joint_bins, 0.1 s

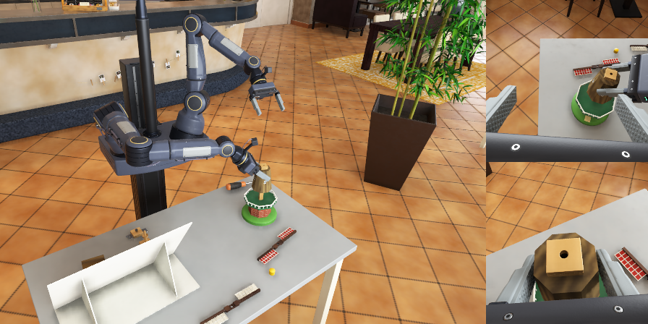R joints 0 89 66 75 87 -37 6, 536 260 217, 25 73 -64, 95 -32 0, 64. L joints 49 -19 11 122 43 34 102, 394 380 421, 77 -5 -64, -7 -100 0, 110. Torso joints 582. Base. Camera 1480 -535 1018, -69 50 -52, 56 83 5

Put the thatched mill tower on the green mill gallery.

129 132 125 126 126 132 126 125 128 128 128 128 128 128 128 255 128 128 128 128
